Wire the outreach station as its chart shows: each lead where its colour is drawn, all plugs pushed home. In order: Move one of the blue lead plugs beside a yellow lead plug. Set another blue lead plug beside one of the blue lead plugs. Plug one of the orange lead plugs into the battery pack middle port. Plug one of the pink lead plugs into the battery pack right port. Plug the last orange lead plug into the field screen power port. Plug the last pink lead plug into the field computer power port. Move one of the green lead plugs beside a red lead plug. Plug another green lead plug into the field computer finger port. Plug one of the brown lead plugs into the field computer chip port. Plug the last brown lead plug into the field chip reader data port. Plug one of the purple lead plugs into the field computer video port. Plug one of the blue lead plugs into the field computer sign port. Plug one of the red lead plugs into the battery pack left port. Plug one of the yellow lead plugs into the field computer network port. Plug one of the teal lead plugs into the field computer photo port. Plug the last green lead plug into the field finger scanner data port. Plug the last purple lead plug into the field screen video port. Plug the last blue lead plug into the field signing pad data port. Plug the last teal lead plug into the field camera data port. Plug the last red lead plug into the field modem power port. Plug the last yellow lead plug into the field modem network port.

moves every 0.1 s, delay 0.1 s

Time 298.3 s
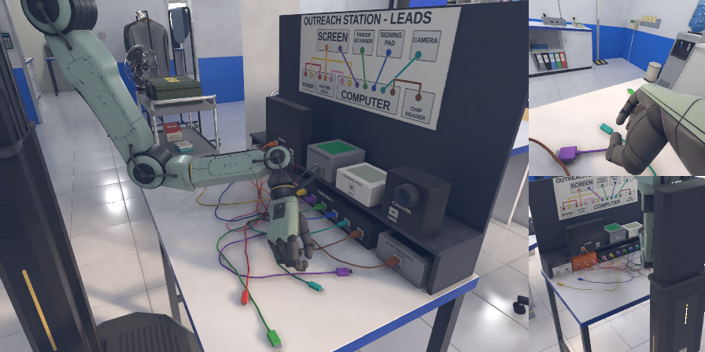C524 R521628407541589480456501410007t522538629i524575631m508552590r486548580e422583455

R481503471499518501500
R481503471499517501500
R482502471500517500500
R481502471500518500500
R480503471500518501500
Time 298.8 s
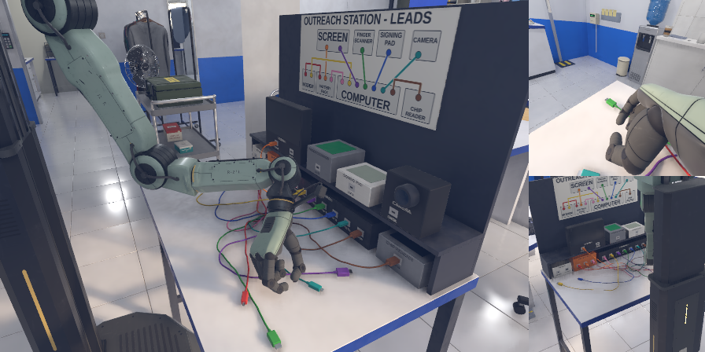C524 R510630390532589468428500430007t522538629i524575631m508552590r486548580e426581450

R481503472500517501500
R483503473500516500500
R486501478500513500500
R490501485500510501500
R495500493
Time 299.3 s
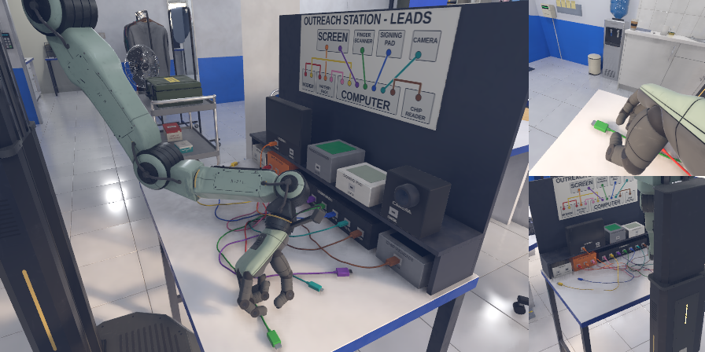C524 R499631375521589460411501455007t522538629i524575631m508552590r486548580e432578442

R499500498
R500499500499500500500
hold
R500501499t500498500i499502500
R503504494t500496500i499503500
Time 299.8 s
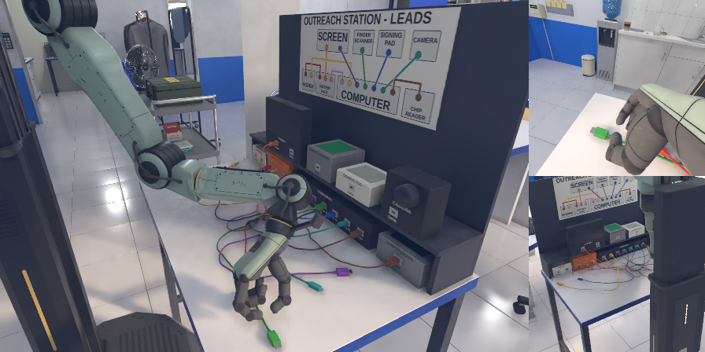C524 R498631373518589458409500459007t522538629i524575631m508552590r486548580e433577441

R505508489500499500500
R505513487500498500500i500501500
R505517488
R503516493
R501513498
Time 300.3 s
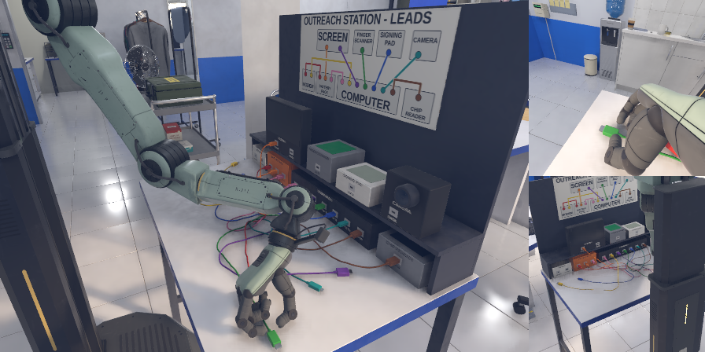C524 R500637367519589458409499458012t522534629i523578631m508552590r486548580e437574438

R500507500
hold
hold
hold
Rt500503501i500497500
